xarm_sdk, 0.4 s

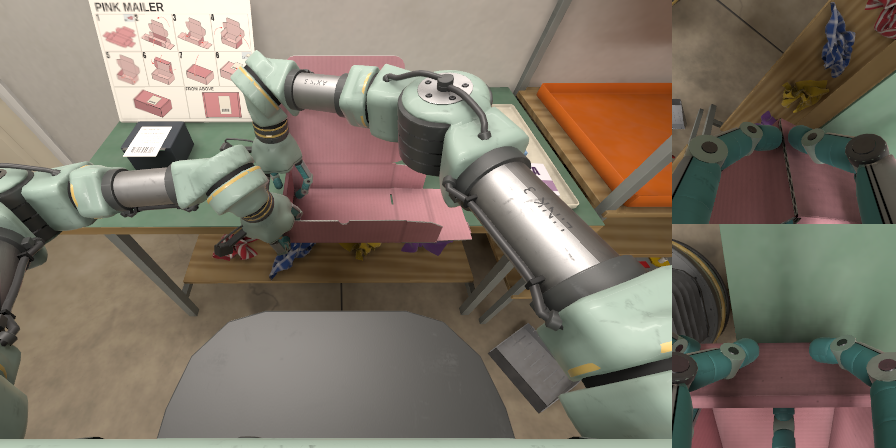R 551 113 54, 0 0 -100, 86 -51 0, 45, tips 0 -30 146, 27 15 146, -27 15 147. L 459 106 28, 31 -14 -94, 34 94 -3, 9, tips 0 13 145, 10 -5 144, -11 -7 145. Base. Head 0 52. Camera 101 2 524, 61 0 -79, 0 -100 0
right.set_servo_cartesian([550.6, 113.3, 53.9, -179.9, 0.3, 59.5])
right.set_gripper_position(269)
right.move_thumb(0.0, -30.3, 146.1)
right.move_index(26.7, 15.2, 146.2)
right.move_middle(-26.6, 15.2, 146.5)
left.set_servo_cartesian([458.5, 105.6, 28.3, -178.4, 19.9, 160.8])
left.set_gripper_position(52)
left.move_thumb(0.0, 12.6, 144.9)
left.move_index(10.0, -4.9, 144.5)
left.move_middle(-11.2, -7.2, 145.4)
base.move(0.0, 0.0, 0.0)
head.move(0.0, 52.0)

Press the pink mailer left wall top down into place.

right.set_servo_cartesian([553.5, 121.0, 126.0, -174.5, -14.1, 53.7])
right.set_gripper_position(288)
right.move_thumb(0.0, -32.3, 146.1)
right.move_index(27.7, 16.2, 146.2)
right.move_middle(-27.6, 16.2, 146.5)
left.set_servo_cartesian([458.7, 105.5, 28.0, -178.4, 19.9, 160.8])
left.set_gripper_position(0)
left.move_thumb(1.0, 7.7, 142.9)
left.move_index(6.0, -0.9, 142.5)
left.move_middle(-8.2, -4.3, 144.3)
